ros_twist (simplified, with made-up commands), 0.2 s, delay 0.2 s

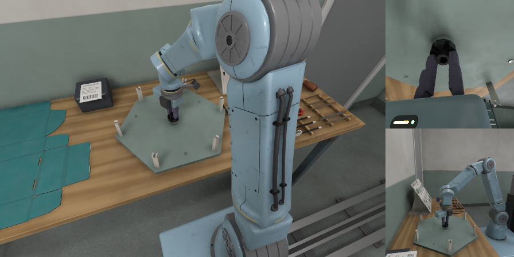R 482 65 810, 0 -1 -100, -87 -49 1, 20. Base. Camera 14 159 1267, 63 -22 -75, -33 -95 0

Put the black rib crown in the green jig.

twist: {linear: {x: -0.004, y: -0.001, z: 0.002}, angular: {x: -0.01, y: -0.02, z: 0.00}}
gripper: {position: 0.035}
cmd_vel: {linear: {x: 0.000, y: 0.000}, angular: {z: 0.00}}
